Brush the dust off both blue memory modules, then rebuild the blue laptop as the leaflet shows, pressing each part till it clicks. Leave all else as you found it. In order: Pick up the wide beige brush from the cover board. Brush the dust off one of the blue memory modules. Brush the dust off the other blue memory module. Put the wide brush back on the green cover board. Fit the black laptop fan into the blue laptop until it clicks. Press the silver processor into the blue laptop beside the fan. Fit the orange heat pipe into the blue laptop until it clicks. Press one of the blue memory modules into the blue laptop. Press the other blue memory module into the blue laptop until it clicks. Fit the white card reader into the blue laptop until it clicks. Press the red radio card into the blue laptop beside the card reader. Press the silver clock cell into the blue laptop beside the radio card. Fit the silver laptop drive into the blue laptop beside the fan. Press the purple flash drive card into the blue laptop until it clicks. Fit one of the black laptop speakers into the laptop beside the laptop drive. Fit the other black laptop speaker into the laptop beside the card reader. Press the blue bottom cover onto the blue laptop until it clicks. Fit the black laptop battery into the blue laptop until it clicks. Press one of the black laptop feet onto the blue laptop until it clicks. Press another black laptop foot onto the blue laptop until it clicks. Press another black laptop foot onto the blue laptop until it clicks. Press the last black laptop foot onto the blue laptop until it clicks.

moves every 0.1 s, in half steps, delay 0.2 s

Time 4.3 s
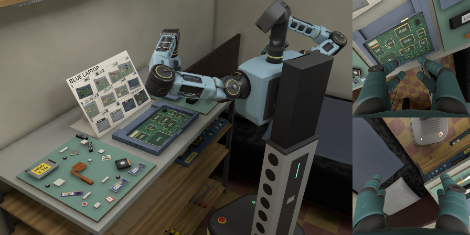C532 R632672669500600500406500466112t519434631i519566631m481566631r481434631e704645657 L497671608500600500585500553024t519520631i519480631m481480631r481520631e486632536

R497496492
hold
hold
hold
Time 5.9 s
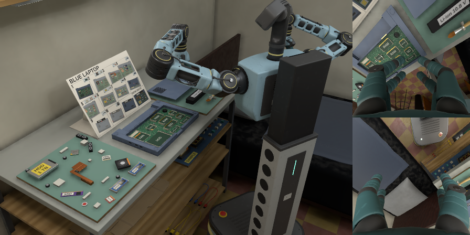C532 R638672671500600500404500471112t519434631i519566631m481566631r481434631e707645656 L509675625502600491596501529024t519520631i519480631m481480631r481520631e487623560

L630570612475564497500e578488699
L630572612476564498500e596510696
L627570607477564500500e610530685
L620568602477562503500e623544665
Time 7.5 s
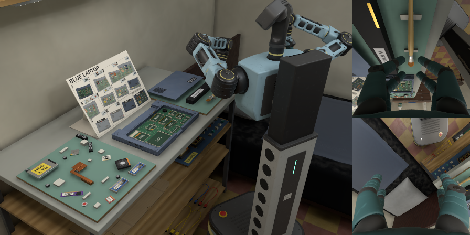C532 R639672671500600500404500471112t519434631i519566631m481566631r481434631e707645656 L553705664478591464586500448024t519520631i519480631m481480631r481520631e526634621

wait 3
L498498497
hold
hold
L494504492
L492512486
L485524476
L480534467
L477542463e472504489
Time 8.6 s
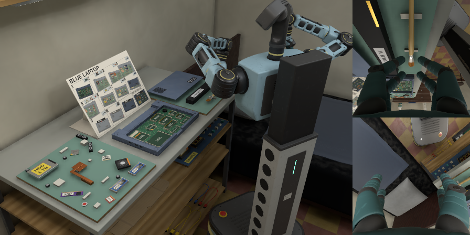C532 R639672671500600500404500471112t519434631i519566631m481566631r481434631e707645656 L552706663478591464586500448024t519520631i519480631m481480631r481520631e525634620

L478544461499498498500e470506487
L482542466e478506491
L485538471
L489532478
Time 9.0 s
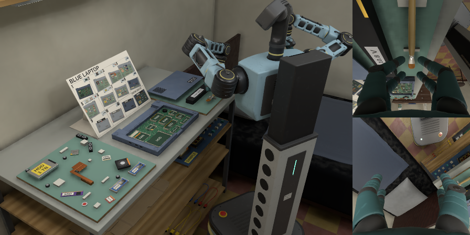C532 R639672671500600500404500471112t519434631i519566631m481566631r481434631e708645656 L549712658478591464586500449024t519520631i519480631m481480631r481520631e520635618

L492524486
hold
L496506495
hold
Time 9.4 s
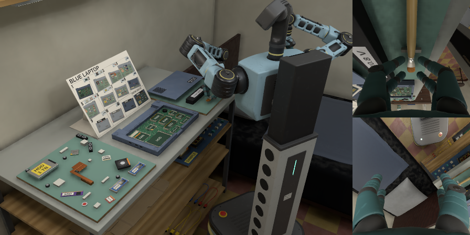C532 R639672671500600500404500471112t519434631i519566631m481566631r481434631e708645656 L547717655479591463586499449024t519520631i519480631m481480631r481520631e519636618

hold
Lt500495500i500506500m500505500r500495500
hold
Lt500495500i500506500m500505500r500495500
Lt500495500i500506500m500505500r500495500
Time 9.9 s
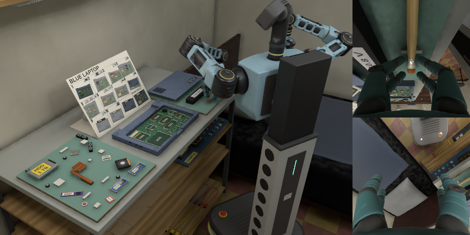C532 R639672671500600500404500471112t519434631i519566631m481566631r481434631e708645656 L547717655479591463586499449019t519518631i519482631m481482631r481518631e519636618

Lt500495500i500506500m500505500r500495500
Lt500495500i500506500m500505500r500495500
Lt500500499i500501500m500505500r500495500
Lt500500499i500501499m500505500r500495500
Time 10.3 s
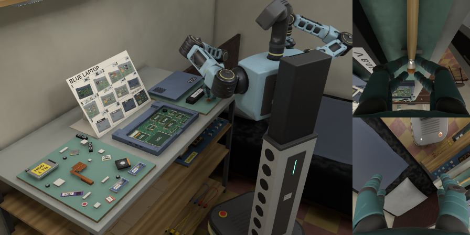C532 R639672671500600500404500471112t519434631i519566631m481566631r481434631e708645656 L547717655479591463586499449009t519513632i519488632m481488631r481512631e518636618

Lm500505500r500495500
Lt500498499i500505498m500501499r500499499
Lt500493498i500512496m500507496r500493496
Lt500489496i500519492m500514492r500486492
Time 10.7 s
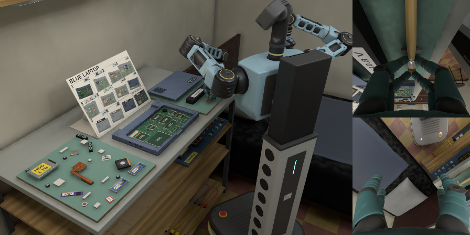C532 R639672671500600500404500471112t519434631i519566631m481566631r481434631e708645656 L547717655479591463586499449010t519514631i519488632m481493631r481507631e518636618

Lt500486494i500522489m500518490r500482490
Lm500516491r500484491
Li500520490
hold
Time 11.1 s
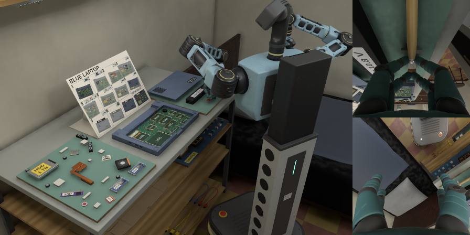C532 R639672671500600500404500471112t519434631i519566631m481566631r481434631e708645656 L547717655479591463586499449006t519512631i519490631m481495630r481506630e519636618

Lt500488495
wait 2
L499490496
L499476496
L499456496
L500440497
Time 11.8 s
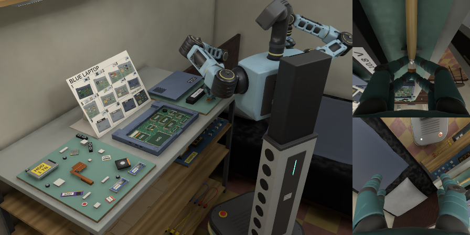C532 R639672671500600500404500471112t519434631i519566631m481566631r481434631e708645656 L547715655479591463586500449006t519512631i519490632m481495630r481506630e518635617

L500434497
L500436497
L499454498
L499472498
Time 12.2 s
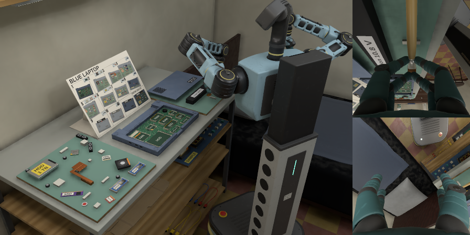C532 R639672671500600500404500471112t519434631i519566631m481566631r481434631e708645656 L547706655479591464586500449006t519512631i519490632m481495630r481506630e517631616

hold
hold
hold
hold
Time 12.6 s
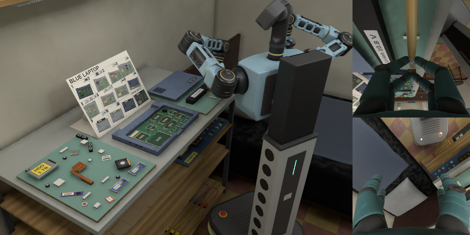C532 R639672671500600500404500471112t519434631i519566631m481566631r481434631e708645656 L547704655479591463586499449006t519512631i519490632m481495630r481506630e517630615

B501499505
B505497518
B509493537
B514490553
B516489563
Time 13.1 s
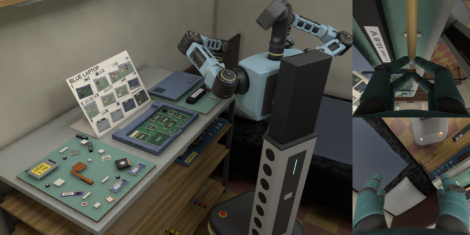C532 R634672674500600500406500466112t519434631i519566631m481566631r481434631e704645663 L543704654481591463588500453006t519512631i519490632m481495630r481506630e516630613

B517489564
B515490557
B511492543
B506496524
